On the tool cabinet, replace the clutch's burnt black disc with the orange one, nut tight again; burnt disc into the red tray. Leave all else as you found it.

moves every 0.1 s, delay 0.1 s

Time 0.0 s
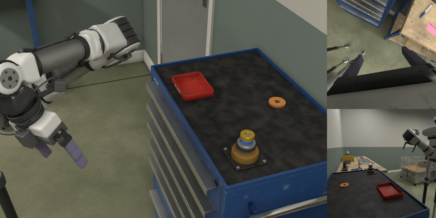C536 R447655418537592508578474443110e471620489

hold
B505500500
B519500500
B534500500
B543500500
B542500500
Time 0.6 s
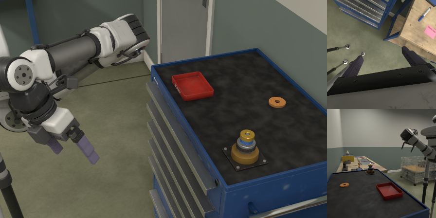C536 R455655422537592508578474443110e478620492

B530500500
B513500500
hold
hold
hold
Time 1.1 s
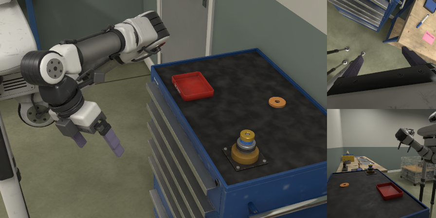C536 R465655426537592508578474443110e489620498

hold
hold
hold
R507501504500501501500
R515503509501503501500
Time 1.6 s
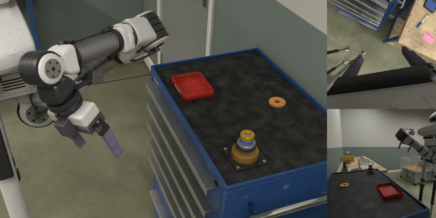C536 R465655426537593508578474443110e489620497

R526506515502506503500e508520523
R534507519503509504500e507523532
R542509523504512505500e500519543
R546510526504515506500e490510550
R548511528504517506500e482503551
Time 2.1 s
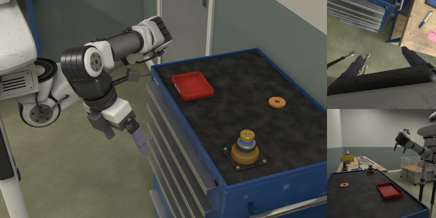C536 R482659436531595507569482430110e492629511

R548510528504518506480e484507543
R548510527504519507500e488511533
R548510526504520507500e492513526
R548510527503520507500e495516521
R548510527503520507500e494510517
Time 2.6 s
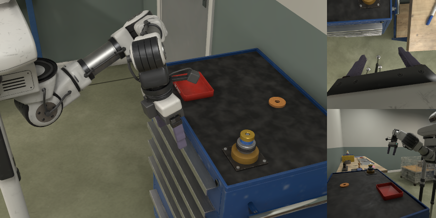C536 R507665450521598505543495410090e485634532

R548510527503520507500e496510512
R548510526502520507500e497506508
R548510526501520506500e498502504
R548509527501519506500e503506499
R548509527501518505500e509512494
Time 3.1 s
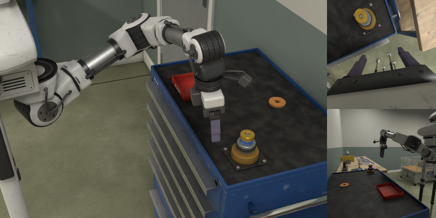C536 R533670465509600502509501400090e483639538

R548510525500517505500e512513490
R544509523500515504500e512511488
R538508520500512503500e510506487
R528505514500508502500e508504488
R519503508
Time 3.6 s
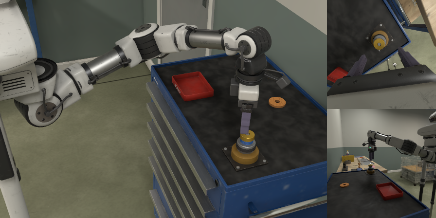C536 R555675478500600500483500401090e488644533

R509501503501502500500
R503500501
hold
hold
R498507498500500500466
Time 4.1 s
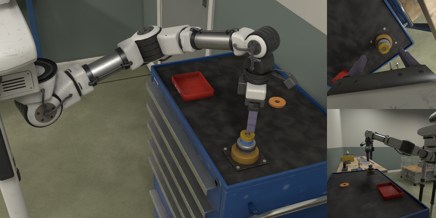C536 R559676480500600501480500402090e490645531

R496516497
R496524496
R497526497e498511508
R498523498499500500500
R499517499
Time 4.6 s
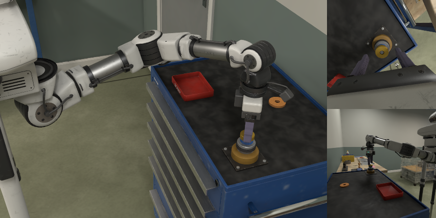C536 R557686478500600501480501402069e490650533

R499510499
R500504500
R500500500
hold
hold
hold
R500500500500500500471
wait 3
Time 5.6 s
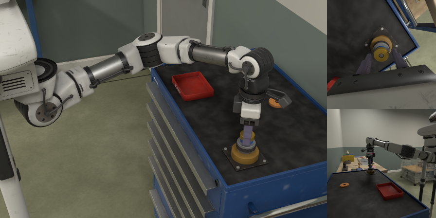C536 R557689478500600500480500402056e490652534

hold
hold
hold
hold
R500500500500488500500
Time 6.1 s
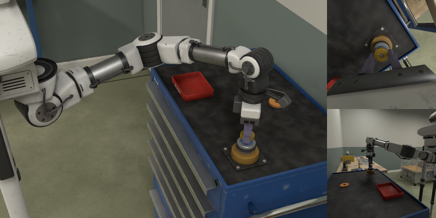C536 R557689478500600500480500402038e490652535

R500500500500467499500e500498500
R500500500500450499500e499494500
R500500500500445499500
R500500500500444500500e498494500
R500500501499444500500
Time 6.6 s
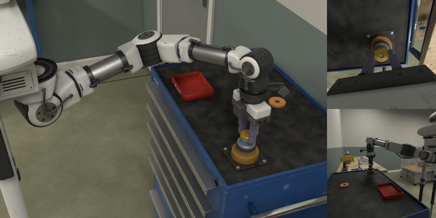C536 R557689478500600500550500413038e489651534

R500500501499444499500e498494501
R500500501500444499500
R500500501500444499500e497492501
R500500502500444499500
R500500502500444499500e497492501
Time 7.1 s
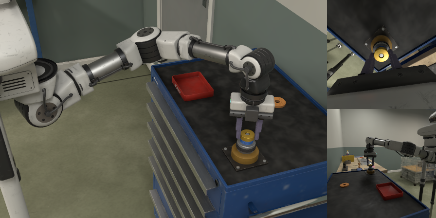C536 R558689478500600500600500497038e489648534

R500500502500444499500
R499500502500445499500e497492501
R499500502500445499500
R499500502500444499500e497492501
R498500502501444500500e497490499
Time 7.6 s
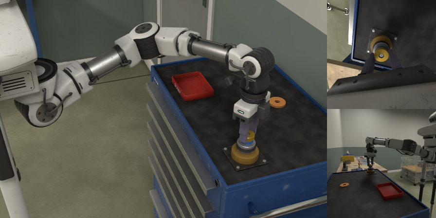C536 R558689478500600499556500583038e488644534

R498500502501444500500
R498501502500444500500e497490499
R498501501500444500500
R498501501500444501500e497490498
R498501501500444501500
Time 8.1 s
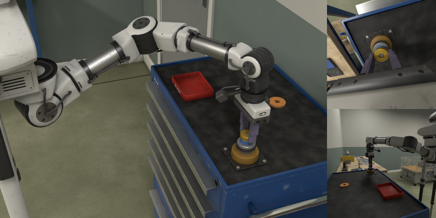C536 R558689478501600500458500591038e486639533

R498501501500444500500e500501501
R498501500500445500500
R498501500499445500500
R499501500499444499500e499501502
R499501500500444499500
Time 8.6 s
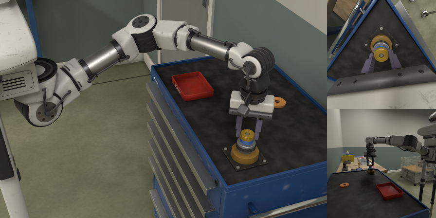C536 R558689478500600500401500513038e486638533

R499501500500455499510
R499501500500474499508
R500501500500502500500
R500501500500531500500e501505502
R500500500500551500500
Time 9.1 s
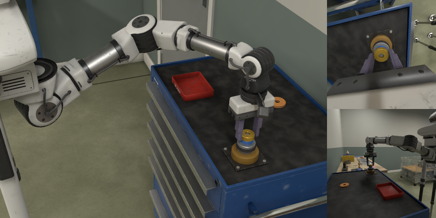C536 R558689478500600500404500471046e486638533

R500500500500557500500e502510503
R500500500500557500500
R500500500501557500500e502508501
R500500500501558500500
R500500499500558501500e502507500
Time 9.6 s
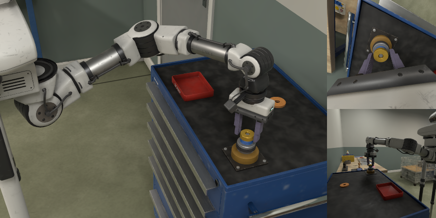C536 R558689478500600500426500567046e487643534

R500500500500557501500
R500499500501557500500e502505500
R500500500501557500500
R500500500500557501500e502507500
R500501500500558501500
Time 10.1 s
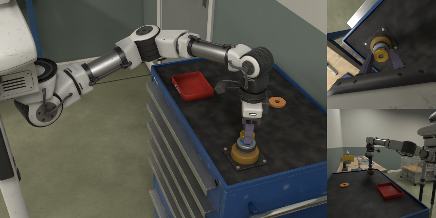C536 R557689478500600500521500598046e488647534

R501500499500558500500e501504500
R500500499501557500500
R500499500501557500500
R500500500500557501500e501505500
R500500500500557500500
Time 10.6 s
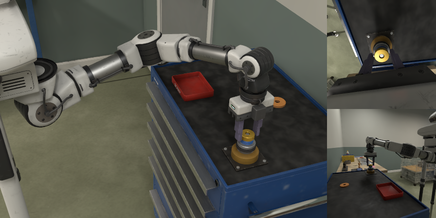C536 R558689478500600500595500531046e489650534

R500500500501557500500
R500500500501558500500e501504500
R501500500501558501500e498495500
R500500501500557501500e497491501
R500500500500557500500
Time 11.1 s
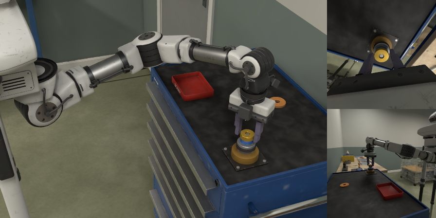C536 R558689478500600501574500433046e490651534

R500500500500557500500e500502501
R500500500501557500500
R500500500501557501500e501503499
R500500500500547501481
R500500500500527500500
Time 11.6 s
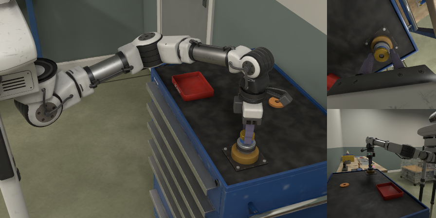C536 R557689478500600500481500402046e490652534

R500500500500511500500
hold
hold
hold
hold
R500500500500477500500e498496501
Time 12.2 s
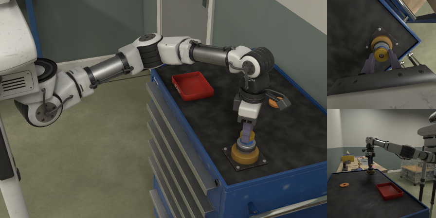C536 R557689478500600500465500406038e490653534

R500500500500454499500
R500500500500443499500e498495501
R500500500499443499500
R500500501499443500500e498494501
R500500501499442500500
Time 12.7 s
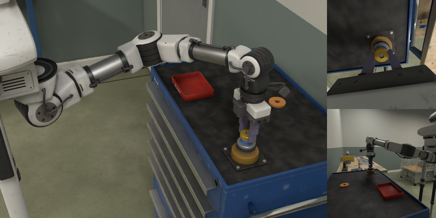C536 R557689478500600500547500412037e490651534

R500500501500442499500e497492501
R500500501500443499500
R500500501500443499500e498492500
R500500501500442499500
R500500501500442499500e498493500
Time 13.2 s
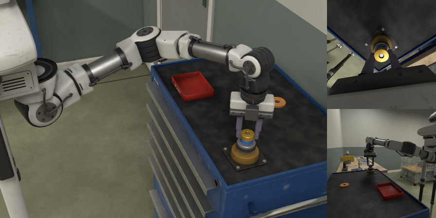C536 R558689478500600500600500496037e489647534

R500500501500443499500
R499500501500443499500e498492500
R499500501500442500500e497488499
R499501501500442500500
R499501501500443500500
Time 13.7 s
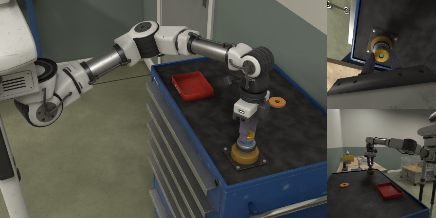C536 R558688478500600500553500585037e487643534

R499501501500443500500e497491499
R499501501500442500500
R499501501500442500500e497489498
R499501501500443500500
R499501501500443500500e499500501
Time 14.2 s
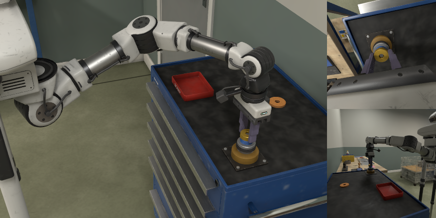C536 R558688478500600500453500588037e486639533

R499501501500443499500
R499501501500442499500
R499501501500442499500e499501502
R499501501500443499500
R499501501500446499510
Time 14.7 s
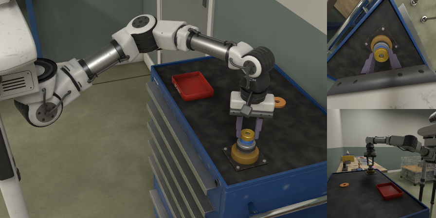C536 R558688478500600500400500504037e486638533

R499501501500463499509
hold
R499501501500517500500
R500500500500543500500e501506502
R501500500500556500500
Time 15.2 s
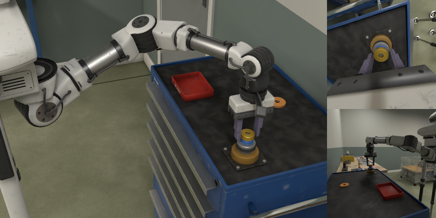C536 R557688478500600500402500480046e486638533

R500500499501558500500e502508502
R500500500501557500500
R500500500500557500500e502509502
R500500500500557501500
R500500500500557501500e502507500
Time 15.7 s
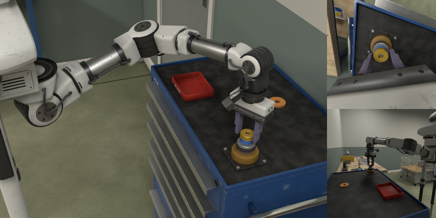C536 R557689478500600500433500574046e487643534

R500500499500558500500
R500500499501558500500e502506500
R500500500501557500500
R501500500501557500500e502506500
R500500500500557501500
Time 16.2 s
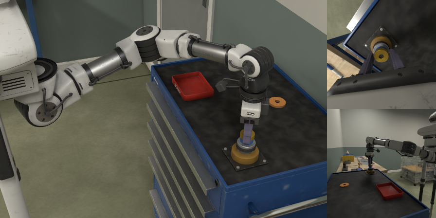C536 R557689478500600500531500595046e488647534

R500499500500557501500e502505499
R500500500500557500500
R500500500501558500500e501504500
R500500500501558500500
R500500500501557500500e502504499
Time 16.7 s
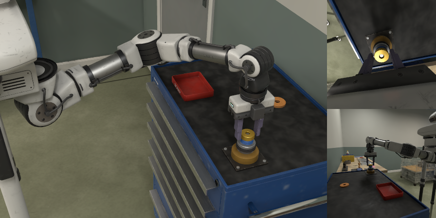C536 R557688478500600500598500521046e489650534

R500500500500557501500
R500500500500557501500e501502499
R500500500500557500500e499493500
R500500500501558500500e497491501
R500500500501558500500
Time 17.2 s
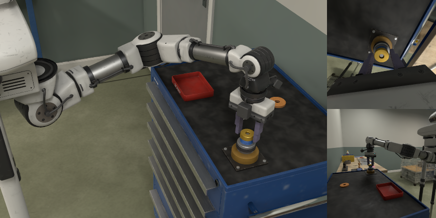C536 R558688478500600500567500426046e490651534

R500501500500557501500e501504500
R500500500500557501500
R500499500500554500481e501503500
R500500500500537500500
R500500500500518500500
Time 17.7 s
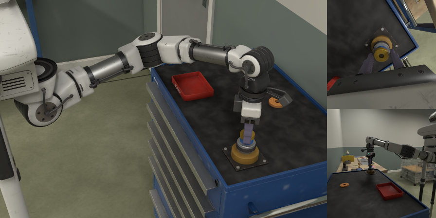C536 R557688478500600500474500403046e490652534

R500500500500506500500
hold
hold
hold
hold
R500500500500477500500
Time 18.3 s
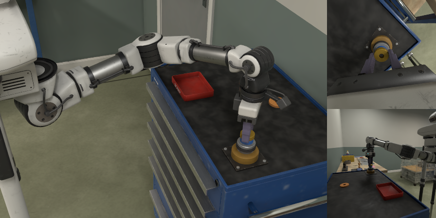C536 R557688478500600500465500406038e490652534

R500500500500454500500e499496500
R500500500500443500500
R500500501500443499500e498494501
R500500501500443499500e497492501
R500500501500442499500
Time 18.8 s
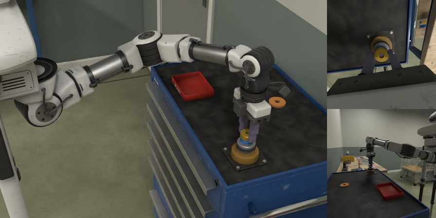C536 R557688478500600500547500411038e490651534

R500500501499442499500e498494501
R500500501499443499500
R500500501499443499500e498493501
R500501501500442499500
R500501501500442499500e497492501
